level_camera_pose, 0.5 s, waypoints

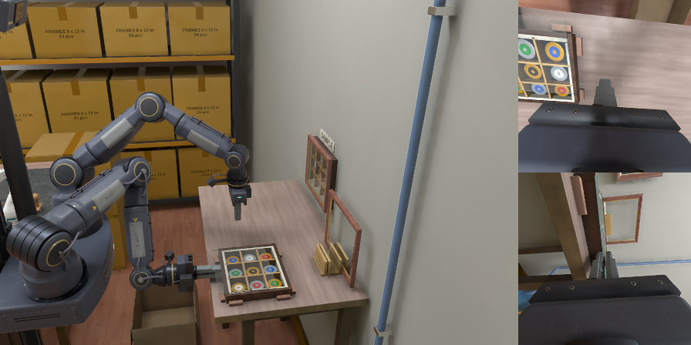R -119 845 1069, 98 3 18, 3 -100 1, 5. L -64 774 1275, 0 100 0, -18 0 98, 0. Base. Camera 876, 1 43 90, 100 -1 0
R470711517598503518503400501005 L484694569500600500482500598000 B500500500

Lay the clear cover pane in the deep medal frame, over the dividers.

R468711517598504518504400502012 L484694569499600501482499598000
